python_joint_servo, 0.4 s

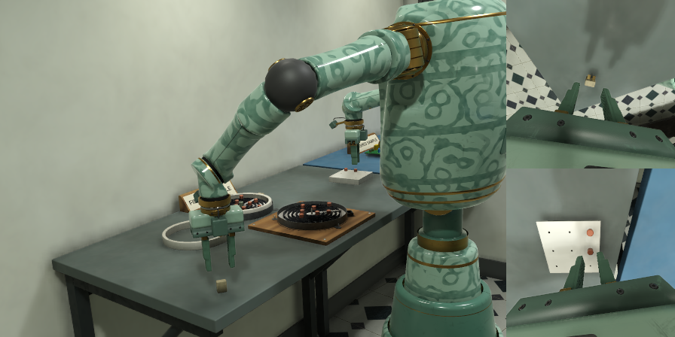R joints 34 61 -43 75 94 -92 25, 426 -506 64, -1 -1 -100, 13 -99 0, 24. L joints 83 76 -118 93 100 -60 -9, 363 490 67, 1 0 -100, -71 -70 -1, 40. Torso joints 409. Base. Camera -312 1421 551, 51 -83 -23, -86 -51 -7
right.servo_j([0.601, 1.057, -0.742, 1.305, 1.645, -1.599, 0.437])
right.gripper.move(0.024)
left.servo_j([1.452, 1.329, -2.061, 1.629, 1.741, -1.048, -0.159])
left.gripper.move(0.040)
torso.move(0.409)
base.move(0.000, 0.000, 0.000)

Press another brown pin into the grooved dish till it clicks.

right.servo_j([0.589, 1.004, -0.748, 1.230, 1.594, -1.543, 0.386])
